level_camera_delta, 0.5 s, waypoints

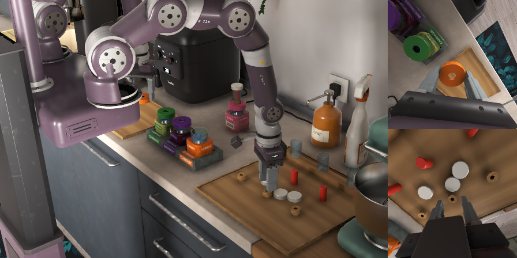R 166 855 1333, 0 100 1, 25 0 -97, 44. L -211 772 1767, -2 100 0, -97 -1 23, 59. Base. Camera 914, -2 46 89, 100 5 0

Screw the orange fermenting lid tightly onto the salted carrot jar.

R500500500500500500500 L636480354500509500491 B500500500
